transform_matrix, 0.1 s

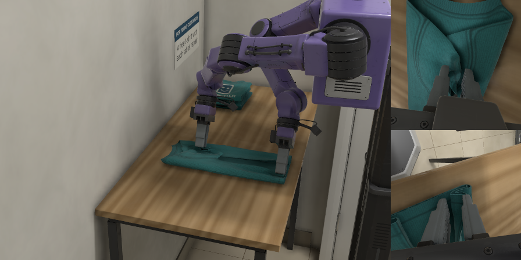R 193 56 28, 4 56 -83, 6 83 56, 22. L 459 -38 36, 3 43 -90, -7 -90 -43, 22. Base. Camera 144 1452 842, 20 -87 -45, -97 -22 1
right matrix: -0.997 0.064 0.041 0.193 0.076 0.825 0.560 0.056 0.002 0.561 -0.828 0.028; gripper: 0.022
left matrix: 0.997 -0.068 0.033 0.459 -0.075 -0.900 0.429 -0.038 0.000 -0.430 -0.903 0.036; gripper: 0.022
base: 0.000 0.000 0.000

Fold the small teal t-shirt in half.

right matrix: -0.997 0.067 0.036 0.192 0.076 0.868 0.490 0.034 0.001 0.491 -0.871 0.032
left matrix: 0.997 -0.070 0.027 0.458 -0.075 -0.933 0.353 -0.058 0.001 -0.354 -0.935 0.041
